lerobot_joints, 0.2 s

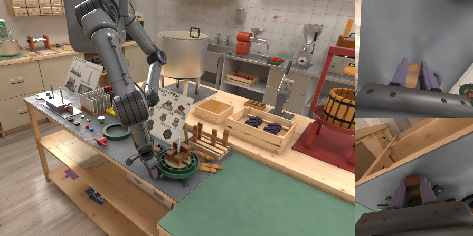R joints 30 44 -109 93 -2 -39 76, 232 -200 21, 23 13 -97, -50 87 0, 29. L joints 41 10 -115 88 -52 -47 129, 157 19 60, 0 0 -100, 56 83 0, 29. Torso joints 748. Base. Camera 226 -1131 817, 10 88 -46, 99 -9 5
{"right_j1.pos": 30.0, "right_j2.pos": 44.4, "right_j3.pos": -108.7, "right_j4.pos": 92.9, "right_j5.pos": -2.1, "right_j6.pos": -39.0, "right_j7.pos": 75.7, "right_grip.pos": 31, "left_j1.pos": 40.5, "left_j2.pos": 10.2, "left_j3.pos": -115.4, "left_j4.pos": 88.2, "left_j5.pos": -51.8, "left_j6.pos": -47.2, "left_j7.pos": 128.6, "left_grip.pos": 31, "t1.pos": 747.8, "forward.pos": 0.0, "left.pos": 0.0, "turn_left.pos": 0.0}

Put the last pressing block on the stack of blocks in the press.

{"right_j1.pos": 28.6, "right_j2.pos": 47.2, "right_j3.pos": -110.5, "right_j4.pos": 95.5, "right_j5.pos": 2.1, "right_j6.pos": -39.4, "right_j7.pos": 73.1, "right_grip.pos": 21, "left_j1.pos": 40.5, "left_j2.pos": 10.2, "left_j3.pos": -115.4, "left_j4.pos": 88.3, "left_j5.pos": -51.7, "left_j6.pos": -47.3, "left_j7.pos": 128.6, "left_grip.pos": 0, "t1.pos": 747.9, "forward.pos": -0.1, "left.pos": -0.1, "turn_left.pos": 0.0}
